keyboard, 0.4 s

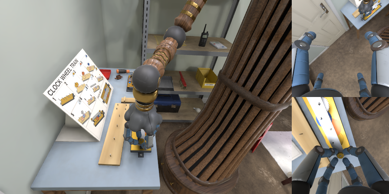R 12 499 363, -1 100 0, 42 0 -91, 30, tips 0 -25 179, 24 0 179, 0 24 179, -24 0 179. L 317 -7 -10, -51 86 -2, -8 -2 100, 195, tips 0 110 179, 110 0 179, 0 -110 179, -110 0 179. Camera 575, 4 61 79, 100 -6 0

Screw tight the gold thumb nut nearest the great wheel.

R> q45 x1
